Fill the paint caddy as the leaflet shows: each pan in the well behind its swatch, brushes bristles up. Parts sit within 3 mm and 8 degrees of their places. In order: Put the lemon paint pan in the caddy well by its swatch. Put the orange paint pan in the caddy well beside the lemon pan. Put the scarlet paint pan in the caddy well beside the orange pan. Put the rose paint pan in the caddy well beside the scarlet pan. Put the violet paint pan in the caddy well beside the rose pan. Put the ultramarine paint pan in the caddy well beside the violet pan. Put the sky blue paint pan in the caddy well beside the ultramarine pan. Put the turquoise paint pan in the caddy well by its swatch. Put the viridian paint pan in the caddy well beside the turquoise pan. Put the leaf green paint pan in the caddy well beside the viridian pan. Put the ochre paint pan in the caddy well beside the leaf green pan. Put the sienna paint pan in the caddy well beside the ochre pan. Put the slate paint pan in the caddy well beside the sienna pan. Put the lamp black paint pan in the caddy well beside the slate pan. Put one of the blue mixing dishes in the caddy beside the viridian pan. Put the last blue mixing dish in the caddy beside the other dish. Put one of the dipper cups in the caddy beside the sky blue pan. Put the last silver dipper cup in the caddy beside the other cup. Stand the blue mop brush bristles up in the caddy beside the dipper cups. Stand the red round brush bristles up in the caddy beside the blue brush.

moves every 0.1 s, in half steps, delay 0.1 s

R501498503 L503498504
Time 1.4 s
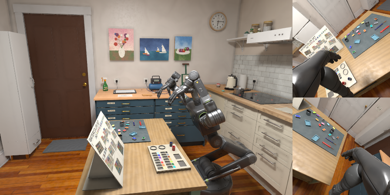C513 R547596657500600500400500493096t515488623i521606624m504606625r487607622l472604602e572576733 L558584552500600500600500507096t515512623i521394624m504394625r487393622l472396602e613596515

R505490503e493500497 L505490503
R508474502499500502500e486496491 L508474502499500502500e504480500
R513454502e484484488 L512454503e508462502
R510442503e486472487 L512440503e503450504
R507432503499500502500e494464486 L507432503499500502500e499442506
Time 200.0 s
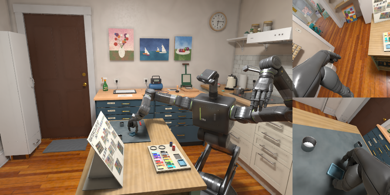C513 R476647576500600500422500562033t515514624i515580625m507543574r490540566l479539560e511587637 L634559454500600500568500574096t515512623i521394624m504394625r487393622l472396602e699571467

R504516501t500508499i500493499m500500498r500501498l500501498
Rt500501500i500496500m499500500r499500500l500501500
R502498501t500503500r500500501l500500501
Rt500501500i500498500m500500501r500500501l500499501
Rt501507499i501493499m500500498r500500498l500500498
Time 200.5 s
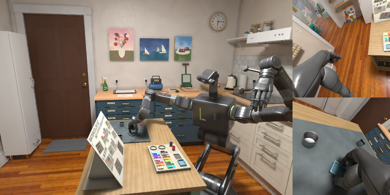C513 R476652576501600500422500562021t515521624i515572626m506543574r490540566l479539560e511588636 L634559454500600500568500574096t515512623i521394624m504394625r487393622l472396602e699571467

Rt501513497i502488497m500500497r500500497
R503494499i502487497m500500497r500500497l501500497
R508470495499498502500t501515497i501485496m500500497r500500497l501501497
R517444483499494502500m500500497r500500497
R539432459497488501500i501486497m500500497r500500497l500500498
R563440436497480501500m500500497r500500497l500500498
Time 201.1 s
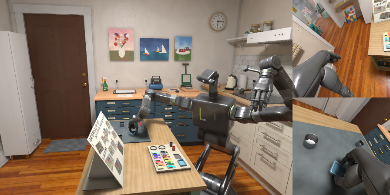C513 R477647575500600500421500561019t515523624i515570625m506543569r490540562l479540555e511587636 L634559454500600500568500574096t515512623i521394624m504394625r487393622l472396602e699571467

R581458417499474504500e494468442
R585476411499472504500t501514497m500500497r500501497l500501498e494468431
R589490408499472502500e494474421
R589496408497472501500t501512498i502487497m500500497l500501498e496478419
R589498408497472501500m500501498r499501499e501478413
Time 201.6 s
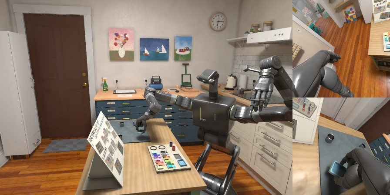C513 R494639556498600498411499545019t515523624i515571625m506543565r490541558l479541553e510580623 L634559454500600500568500574096t515512623i521394624m504394625r487393622l472396602e699571467

R586498409497472503500t500512498l500501499
R588498409497472503500i501488497m500501499r500501499
R588496409497472503500
R588498409497472503500t501511498i501489498r500501499e522486403
R586498409497470503500e528488404
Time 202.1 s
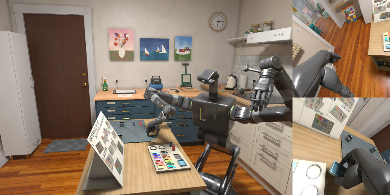C513 R515639534496600496403497523020t515522624i515570625m506545563r490542556l478542551e511577601 L634559454500600500568500574096t515512623i521394624m504394625r487393622l472396602e699571467

R587498407497470501500e534488404
R586498409497472501500t501510498i501490498e538496405
R586498409497472503500e543496409
R585500411495472502500t501509498i501491498e545502415
R581510415495472502500e548510418
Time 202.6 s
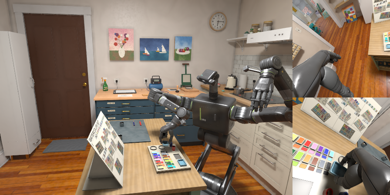C513 R536639511495600494400495500020t515522624i515571625m506545563r490542556l478542551e520574578 L635559454500600500568500574096t515512623i521394624m504394625r487393622l472396602e699572467

R573526425497476503500t501508498i501492498r500501500e546518425
R552538449497482501500t501510498i501491498e534522444
R528542472t501512498i502489498
R507530492498496499500t501514497i502487497
Rt501515497i502486497
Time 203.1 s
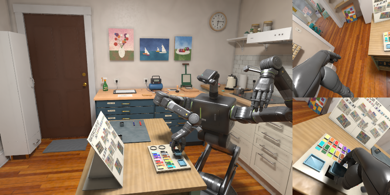C513 R551646496495599491402493483020t515522624i515570625m506545563r490543556l478542551e529578562 L635559454500600500567500574096t515512623i521394624m504394625r487393622l472396602e699571467

hold
hold
Rt501514497
hold
hold
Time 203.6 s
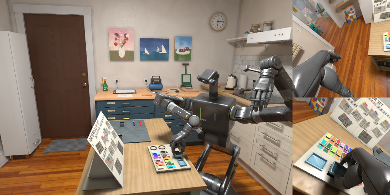C513 R551647495495599490402493483020t515523624i515571625m506545563r490543556l478542551e529579562 L635559454500600500568500574096t515512623i521394624m504394625r487393622l472396602e699571467

R498498506
Rt501513497i501487497
hold
hold
R501502503
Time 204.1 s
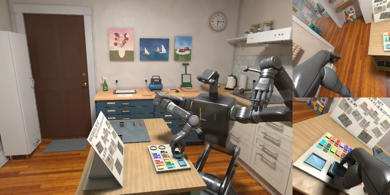C513 R551647496495599490402493483020t515523624i515571625m506545563r490543556l478542551e529579562 L635559454500600500568500574096t515512623i521394624m504394625r487393622l472396602e699571467

R501506503499500497500
R503510503
R501508503
R504504506
R505502510t501512498
